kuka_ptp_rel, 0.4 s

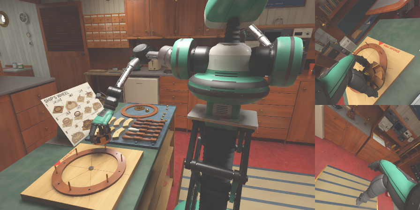R joints 91 0 -46 61 36 -101 41, 595 15 472, 0 0 -100, 100 0 0, 96, tips 15 -12 123, 21 106 124, 4 106 125, -13 107 122, -28 104 102. L joints 103 64 109 120 -63 -27 -24, -272 521 115, 0 0 -100, 100 -10 0, 87, tips 14 7 124, 24 -95 125, 6 -94 126, -10 -43 56, -22 -41 51. Torso joints 374. Base. Camera -876 -70 558, 85 40 -34, 42 -91 -2

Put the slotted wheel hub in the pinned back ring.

R: PTP_REL {A1 0.04, A2 -0.07, A3 -0.02, A4 -0.18, A5 -0.01, A6 0.07, A7 -0.04}
L: PTP_REL {A1 1.05, A2 16.92, A3 -3.98, A4 -13.16, A5 -19.33, A6 -0.23, A7 22.93}
L: GRIP(71.4)
L: SET_thumb({thumb_x -0.3, thumb_y 1.6, thumb_z -0.1})
